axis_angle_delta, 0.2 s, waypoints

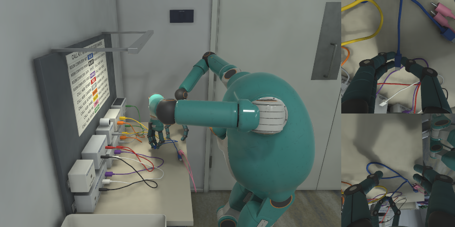R 339 -261 26, 14 43 -89, -95 30 0, 67, tips 0 -42 145, 12 41 147, -12 41 147. L 436 -128 48, 3 2 -100, -66 75 -1, 8, tips 0 13 144, 12 -13 146, -12 -13 147. Base. Camera 339 1010 682, 2 -93 -38, -100 -2 -1

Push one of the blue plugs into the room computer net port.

right position: 0.0 0.0 0.0; gripper: 6.7; thumb: 0.0 -0.1 0.0; index: 0.0 -0.1 0.0; middle: 0.0 0.0 0.0
left position: 0.1 0.3 0.2; rotation: 0.86 0.49 0.11 0.2; gripper: 0.0; thumb: 0.0 -3.2 -2.1; index: 0.0 2.7 -1.4; middle: 0.0 2.7 -1.5
base: 0.0 0.0 0.0
